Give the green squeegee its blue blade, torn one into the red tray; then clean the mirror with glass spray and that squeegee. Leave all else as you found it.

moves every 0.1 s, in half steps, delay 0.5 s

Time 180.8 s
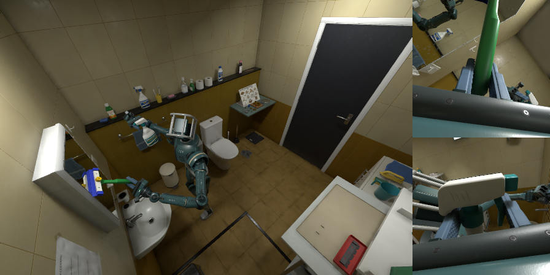C542 R364671482576500435435499424063e330727566 L352710392419456538558430541023e470756370

L491606492
L493608493
L493606493
L493606493
L493604493
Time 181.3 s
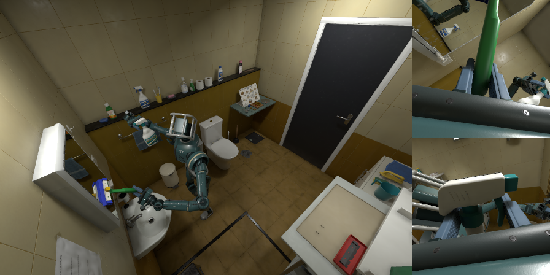C542 R364671482576500435435499424063e330727566 L352736391419456538558430541023e473768373

L494602491
L493594493504498489500
L493580493
L493560493
L493540493
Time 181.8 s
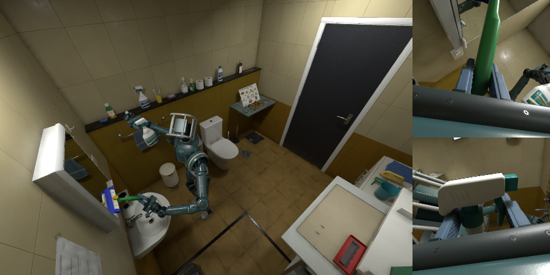C542 R364671482576500435435499424063e330727566 L352761391419455538558430541024e472778376

hold
L493510495508500489500
L493506495
hold
L504504501
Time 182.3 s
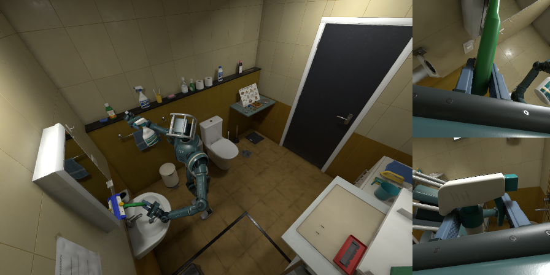C542 R364671482576500435435499424063e330727566 L352782390419456538558430542024e469786380

L522498514
L535482531
L542454549
L529428552
L504408545
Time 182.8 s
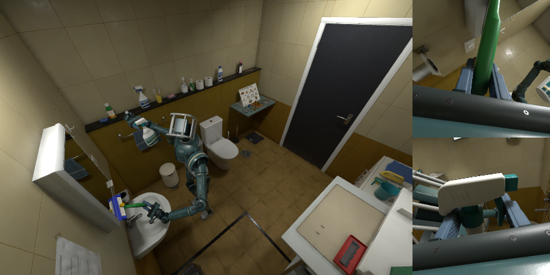C542 R364671482576500435435499424063e330727566 L352784390419456538558430542024e469787380

L484398540
L477394536
L477392536
L479392535
L481396535
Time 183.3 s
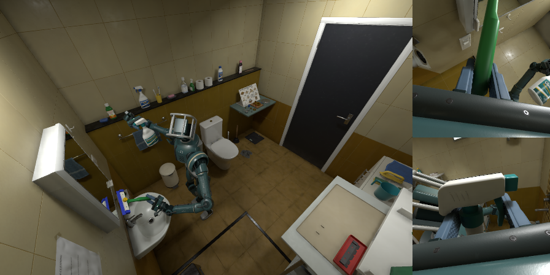C542 R364671482576500435435499424063e330727566 L359774399416459536554425539023e480782379

L479396535
L479396535
L480394533
L482394533
L479394535
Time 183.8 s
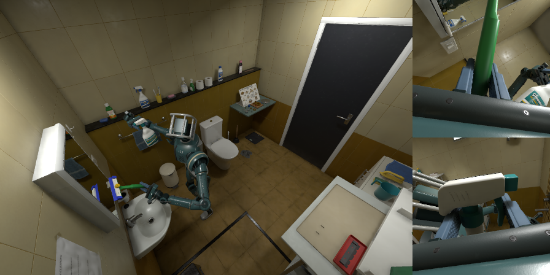C542 R364671481576500435435500424063e330727566 L354746409416459537554426540023e475778376

L479394535
L480396533502500502500
L480394533
L480396533
L480394529
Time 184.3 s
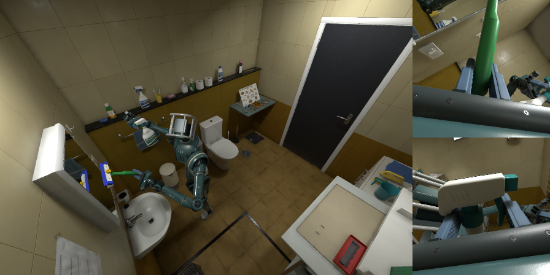C542 R364671481576500435435500424063e330727566 L348718418416459537554426540023e461773374

L477392524
L472392517
L470394509e464408520
L469398502e476406520
L474414497502500502500e486418522
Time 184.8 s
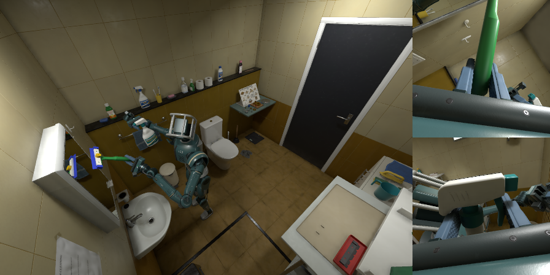C542 R364671481576500435435500424063e330727566 L342690428416459537554425539023e442760374

L479436494e490440519
L481460490e493462513
L483478491e496476509
L486492489
L488498490
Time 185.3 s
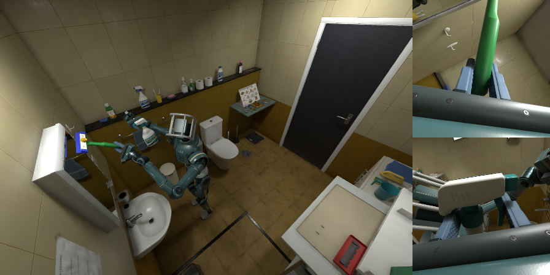C542 R364671481576500435435500424063e330727566 L334663432416460537554426540023e430736379

L488500488500500502500
L488502490
hold
hold
hold
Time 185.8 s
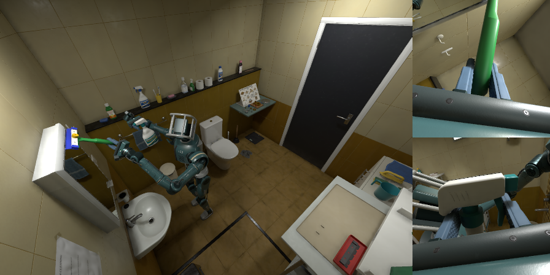C542 R364671482576500435435500424063e330727566 L329655430417459537554426540023e429726383

L491518492
L491540492
L489566492
L490588490
L490600490
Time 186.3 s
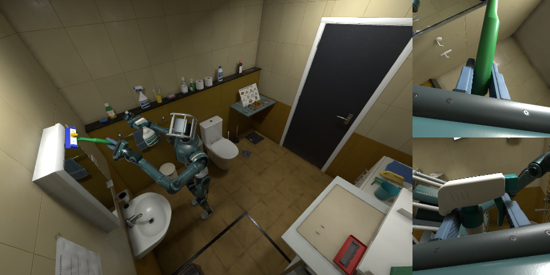C542 R364671482576500435435499424063e330727566 L328655429418457537556428541023e428726383

L490608490504500491500
L490610490
L490612490
L490612490
L490612490
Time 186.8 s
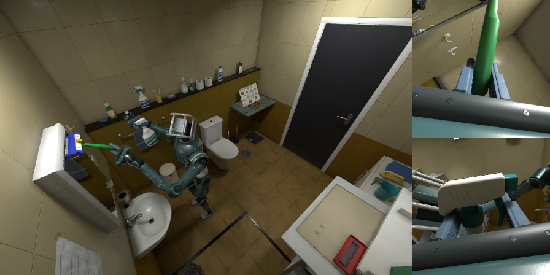C542 R364671482576500435435499424063e330727566 L328668429418456538557429541023e428735380

L490612490
L490612490
L490612490
L490612488
L490612488
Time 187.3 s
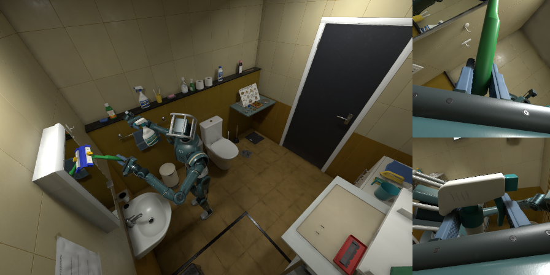C542 R364671482576500435435499424063e330727566 L328694428419456538558430541023e430758379

L490612490
L490614490504498489500
L492612490
L492610488
L492610488
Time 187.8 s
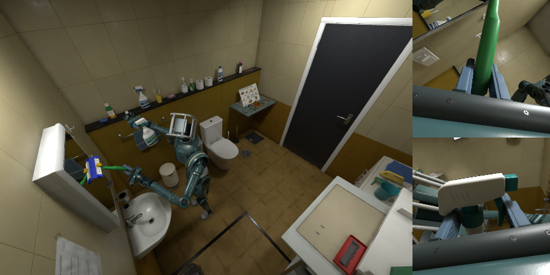C542 R364671482576500435435499424063e330727566 L328721427419455538558430541023e437776381

L492612490
L492612490
L492608490
L492600490
L494586491
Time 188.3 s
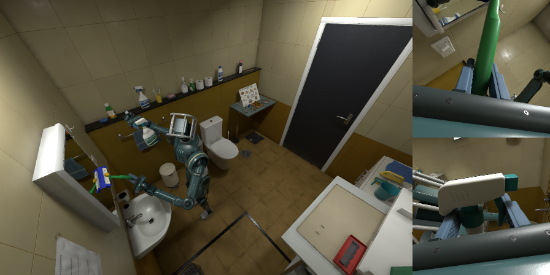C542 R364671482576500435435499424063e330727566 L328747426419455538558430542024e443786383

L494568491
L492544490
L491530492
hold
hold
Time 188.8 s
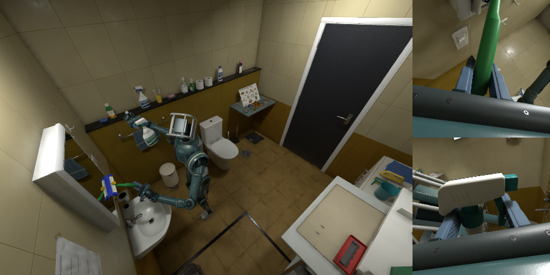C542 R364671482576500435435499424063e330727566 L327772426419455538558431542024e446793387

hold
L509514504
L526508511
L542494496
L552478473
L554466451
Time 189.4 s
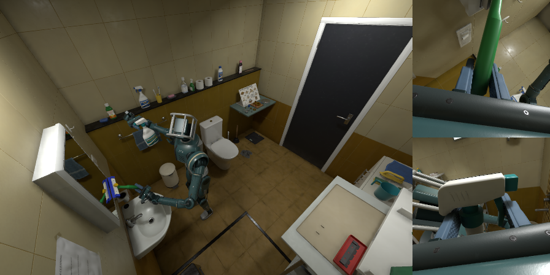C542 R364671482576500435435499424063e330727566 L327778426420454539560431542024e445795389

L554464439
L543468443
L533474453
L517482465
L501488472
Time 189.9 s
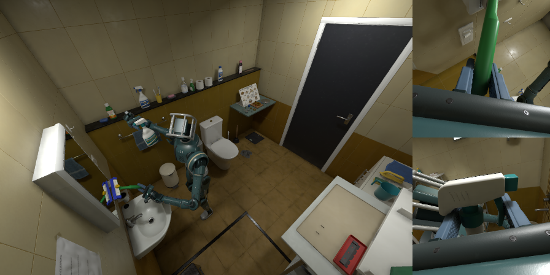C542 R364671482576500435435500424063e330727566 L334776424416459536554426540023e455795386

L488496479
L483498483
L481500484
L480502486
L482516486
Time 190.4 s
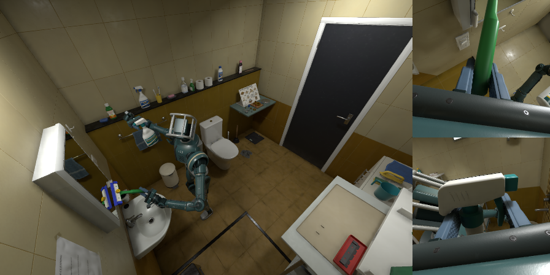C542 R364671481576500435435500424063e330727566 L344769410417459536554426540023e466785379

L484532487
L488548488
L492554490
L493554493
L493554493
